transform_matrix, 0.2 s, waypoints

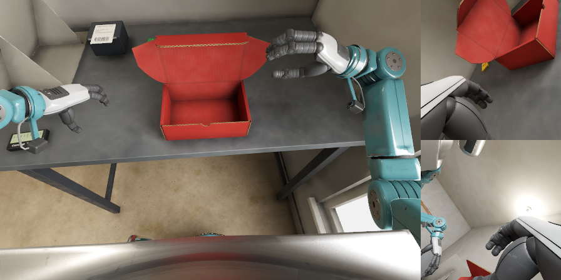R 470 -154 1087, 18 90 -40, -11 43 90, 47, tips 15 16 124, 21 78 125, 4 78 125. L 461 296 948, 22 8 -97, -80 59 -14, 82, tips 15 1 125, 21 -96 125, 4 -96 125. Base. Camera 128 -3 1368, 50 -2 -86, -4 -100 0
right matrix: -0.978 -0.105 0.183 0.470 0.122 0.426 0.897 -0.154 -0.172 0.899 -0.403 1.087; gripper: 0.047; thumb: 0.015 0.016 0.124; index: 0.021 0.078 0.125; middle: 0.004 0.078 0.125
left matrix: -0.562 -0.796 0.223 0.461 -0.804 0.589 0.076 0.296 -0.193 -0.137 -0.972 0.948; gripper: 0.082; thumb: 0.015 0.001 0.125; index: 0.021 -0.096 0.125; middle: 0.004 -0.096 0.125
base: 0.000 0.000 0.000

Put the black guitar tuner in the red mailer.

right matrix: -0.978 -0.105 0.183 0.470 0.122 0.426 0.896 -0.154 -0.172 0.898 -0.404 1.087; index: 0.021 0.078 0.126; middle: 0.005 0.077 0.125
left matrix: -0.435 -0.883 0.176 0.459 -0.888 0.453 0.075 0.343 -0.146 -0.124 -0.982 0.944; gripper: 0.081; index: 0.021 -0.095 0.125; middle: 0.004 -0.095 0.125
